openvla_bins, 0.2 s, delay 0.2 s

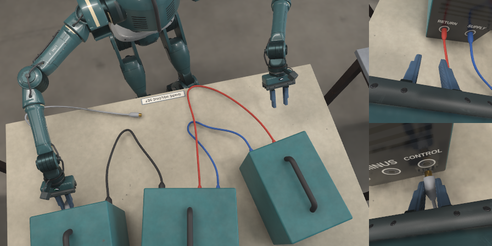R -438 311 1220, 14 85 51, -98 20 -7, 20. L 367 -77 1258, 18 87 46, -97 24 -7, 36. Base. Camera 1323, -2 -36 -93

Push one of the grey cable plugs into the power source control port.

129 132 127 128 128 129 0 128 128 128 128 128 128 84 128 128 128
